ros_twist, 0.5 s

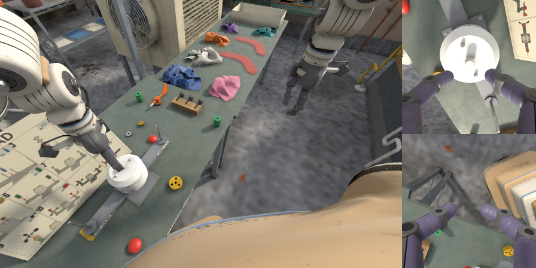R 321 -412 250, -1 0 -100, -88 48 1, 28, tips 0 -23 146, 0 22 146. L 364 115 203, 0 -1 -100, 94 35 0, 38, tips 0 28 146, 0 -27 147. Base. Camera 85 -29 600, 55 -22 -81, -37 -93 0

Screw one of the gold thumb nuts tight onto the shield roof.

right_twist: {linear: {x: 0.003, y: -0.002, z: -0.001}, angular: {x: 0.00, y: 0.00, z: 0.00}}
right_gripper: {position: 0.029}
right_thumb: {thumb_x: 0.000, thumb_y: 0.000, thumb_z: 0.000}
right_index: {index_x: 0.000, index_y: 0.000, index_z: 0.000}
left_twist: {linear: {x: 0.003, y: -0.002, z: -0.001}, angular: {x: 0.00, y: 0.00, z: 0.00}}
left_gripper: {position: 0.038}
left_thumb: {thumb_x: 0.000, thumb_y: 0.000, thumb_z: 0.000}
left_index: {index_x: 0.000, index_y: 0.000, index_z: 0.000}
cmd_vel: {linear: {x: -0.051, y: 0.051}, angular: {z: 0.001}}
